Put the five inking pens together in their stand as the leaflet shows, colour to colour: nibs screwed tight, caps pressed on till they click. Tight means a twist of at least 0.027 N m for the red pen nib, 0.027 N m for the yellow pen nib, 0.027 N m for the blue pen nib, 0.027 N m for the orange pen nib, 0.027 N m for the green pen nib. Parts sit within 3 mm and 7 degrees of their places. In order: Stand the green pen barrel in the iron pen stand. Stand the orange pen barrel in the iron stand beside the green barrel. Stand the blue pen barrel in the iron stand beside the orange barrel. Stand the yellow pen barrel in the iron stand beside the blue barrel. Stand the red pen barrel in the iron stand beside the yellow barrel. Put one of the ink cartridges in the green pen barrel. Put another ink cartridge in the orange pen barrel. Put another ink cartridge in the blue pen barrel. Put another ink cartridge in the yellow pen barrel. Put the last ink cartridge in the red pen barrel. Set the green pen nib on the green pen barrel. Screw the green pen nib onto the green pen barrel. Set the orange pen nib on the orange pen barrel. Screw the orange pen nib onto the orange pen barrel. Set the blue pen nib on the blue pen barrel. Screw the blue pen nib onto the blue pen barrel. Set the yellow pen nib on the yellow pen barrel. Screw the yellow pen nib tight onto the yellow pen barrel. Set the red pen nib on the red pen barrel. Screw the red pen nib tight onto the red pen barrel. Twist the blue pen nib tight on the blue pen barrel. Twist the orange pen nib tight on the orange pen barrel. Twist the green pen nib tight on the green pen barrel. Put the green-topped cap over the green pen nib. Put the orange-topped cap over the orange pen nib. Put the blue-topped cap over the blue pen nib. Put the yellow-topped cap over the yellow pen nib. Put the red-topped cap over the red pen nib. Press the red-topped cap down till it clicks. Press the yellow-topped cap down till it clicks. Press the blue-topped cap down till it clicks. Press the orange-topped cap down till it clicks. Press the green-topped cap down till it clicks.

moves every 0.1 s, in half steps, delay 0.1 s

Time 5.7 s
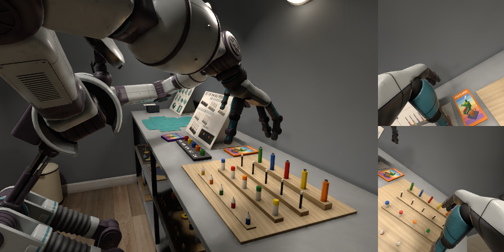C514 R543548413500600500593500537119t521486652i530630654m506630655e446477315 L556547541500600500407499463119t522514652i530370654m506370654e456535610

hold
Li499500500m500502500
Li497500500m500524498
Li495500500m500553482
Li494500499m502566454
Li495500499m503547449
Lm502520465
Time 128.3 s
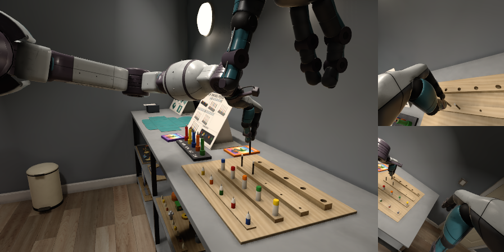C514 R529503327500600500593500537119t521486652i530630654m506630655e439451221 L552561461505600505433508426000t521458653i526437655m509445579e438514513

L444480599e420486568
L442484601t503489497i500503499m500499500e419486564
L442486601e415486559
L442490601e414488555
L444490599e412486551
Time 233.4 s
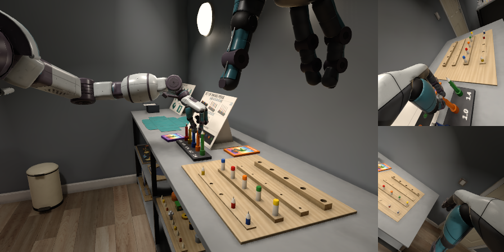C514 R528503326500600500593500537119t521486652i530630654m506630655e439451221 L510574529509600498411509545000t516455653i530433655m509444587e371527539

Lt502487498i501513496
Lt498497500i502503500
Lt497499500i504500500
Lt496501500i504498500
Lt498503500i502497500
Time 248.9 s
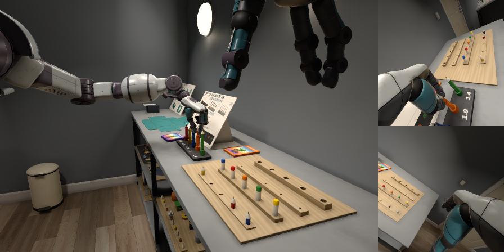C514 R528503326500600500593500537119t521486652i530630654m506630655e439451221 L510575529509600498411509545000t516456653i529433655m509444587e371527539

Lt502486498i502512497
Li500512496
Lt496498499i503501499
Lt495501500i504498500
Lt497503500i503496500
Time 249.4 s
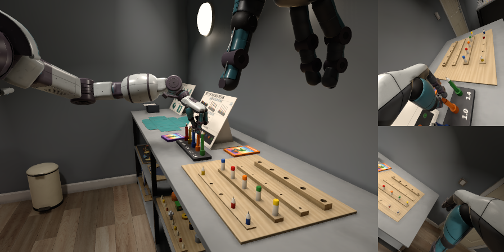C514 R529503326500600500593500537119t521486652i530630654m506630655e439451221 L510575529509600498411509545000t510453653i535435655m509444587e371527539

Lt502506500i498494500
Lt508508500i492493500
Lt512507500i489494500
Lt510503500i491497500
Lt507497499i496504499
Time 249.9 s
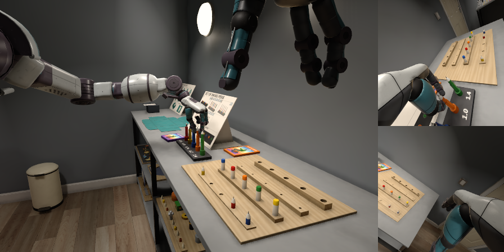C514 R529503326500600500593500537119t521486652i530630654m506630655e439451221 L510575529509600498411509545005t520461653i525427655m509444587e371527539

Lt503490498i500510498
Lt502487497i502513497
Lt499488497i502512497
hold
Lt498489497i502511496
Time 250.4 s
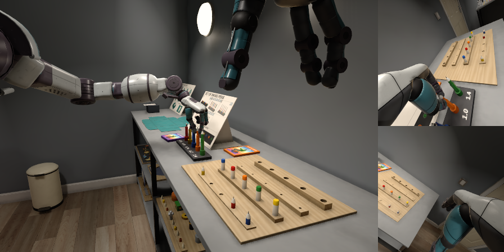C514 R529503326500600500593500537119t521486652i530630654m506630655e439451221 L510575529509600498411509545000t521458653i525431655m509444587e371527539

Lt499488497i503511496
Lt499487497i504511496
Lt500486498i504511497
Lt501486498i503512497
Li501513497
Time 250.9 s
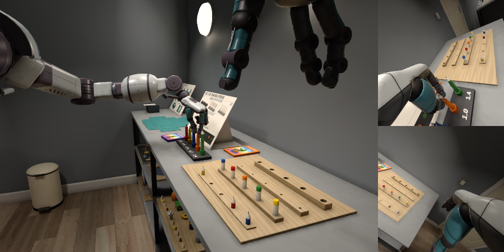C514 R528503326500600500593500537119t521486652i530630654m506630655e439451221 L510575529509600498411509545000t515455653i531433656m509444587e371527539

Lt502487498i500513496
Lt497498500i502502499
Lt495500499i504499499
Li504497500
Lt500504500i501496500
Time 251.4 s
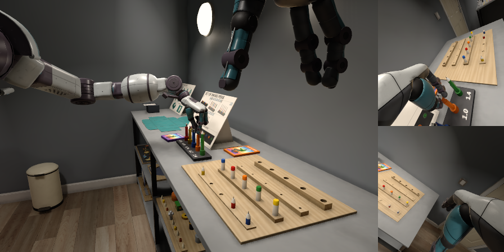C514 R529503326500600500593500537119t521486652i530630654m506630655e439451221 L510575529509600498411509545000t509454653i536435655m509444587e371527539

Lt506507500i495493500
Lt511507500i489493500
Lt512505500i489495500
Lt508500500i494501500
Lt504493499i499508499
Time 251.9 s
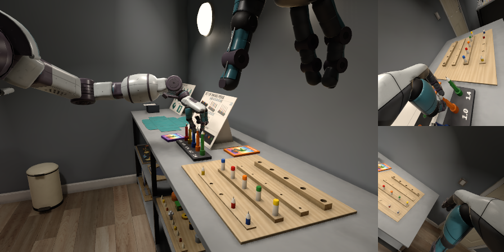C514 R529503326500600500593500537119t521486652i530630654m506630655e439451221 L510575529509600498411509545005t522461653i525427655m509444587e371527539

Lt502488498i501512498
Lt499488498i502512497
hold
Lt498489497i502511496
Lt499488497i502512496
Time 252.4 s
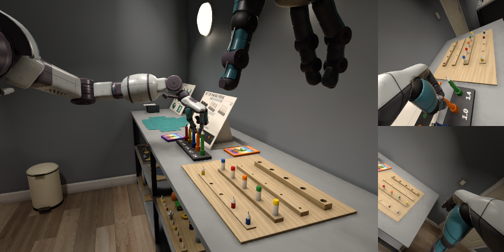C514 R528503326500600500593500537119t521486652i530630654m506630655e439451221 L510575529509600498411509545000t520457653i525431655m509444587e371527539

Li503512496
Lt500487497i504512496
Lt500486497
Li502513497
Lt502487498i501513497
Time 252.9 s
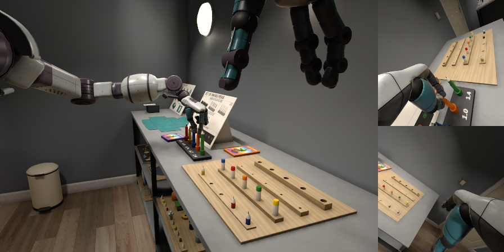C514 R528503326500600500593500537119t521486652i530630654m506630655e439451221 L510575529509600498411509545000t515454653i531433656m509444587e371527539

Lt497497500i503504499
Lt496499500i504501499
Lt496500500i505497500
Lt499501499i503494500
Lt504505500i498490501
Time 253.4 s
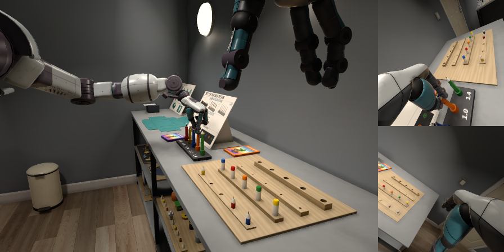C514 R529503326500600500593500537119t521486652i530630654m506630655e439451221 L510575529509600498411509545000t509454653i536437655m509444587e371527539

Lt509507500i492490500
L500500500t512507500i489492500
Lt510502500i492498500
Lt506496499i497505499
Lt502489498i500511498
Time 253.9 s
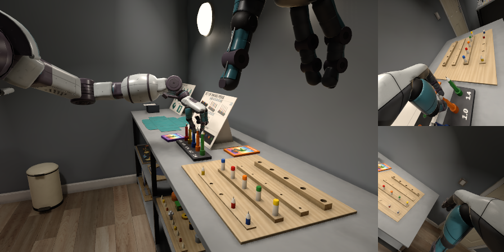C514 R529503326500600500593500537119t521486652i530630654m506630655e439451221 L510575529509600498411509545003t523460653i525429655m509444587e371527539

Lt501487497i501512497
Lt499489498i502511497
Lt498489497i502511496
Li503511496
Lt499488497i504512496
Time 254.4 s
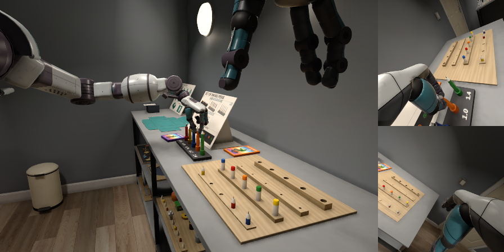C514 R529503326500600500593500537119t521486652i530630654m506630655e439451221 L510575529509600498411509545000t520457653i525431655m509444587e371527539

Lt499487497
Lt499486498i503512497
Li502512497
Lt501486498i501513497
hold
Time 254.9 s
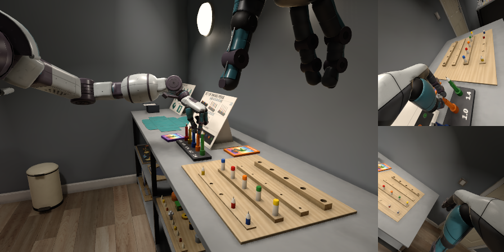C514 R528503326500600500593500537119t521486652i530630654m506630655e439451221 L510575529509600498411509545000t514454654i532434656m509444587e371527539

Lt497498499i503502499
Lt496501499i505499499
Lt497502500i504496500
Lt501504500i500492500
Lt507507500i495488500
